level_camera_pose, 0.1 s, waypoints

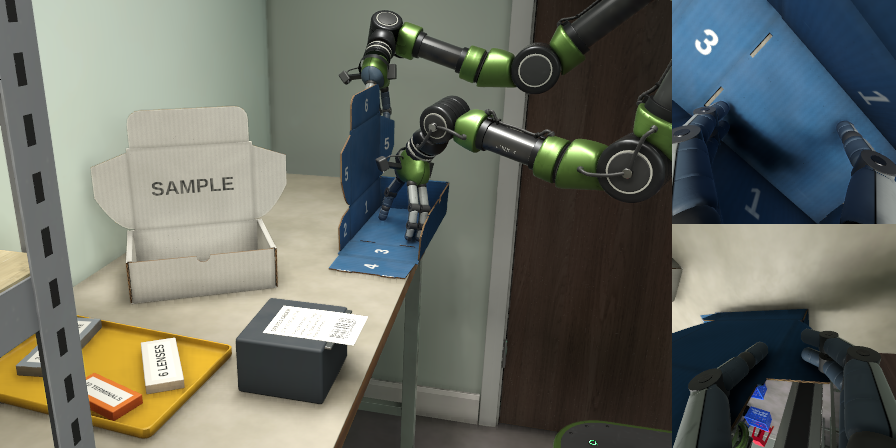R 84 298 1469, -1 94 -34, 35 32 88, 36, tips 0 -26 145, 12 27 146, -12 27 146. L 125 460 1300, -23 97 -11, -38 2 93, 120, tips 0 69 146, 12 -67 147, -12 -69 146. Base. Camera 1279, 0 33 94, 100 0 0
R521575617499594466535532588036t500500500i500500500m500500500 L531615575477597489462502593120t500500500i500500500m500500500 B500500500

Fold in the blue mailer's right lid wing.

R524575616496594466558530576039t500497501i500502500m500501501 L531619575474596495464495593105t500499500m500536505
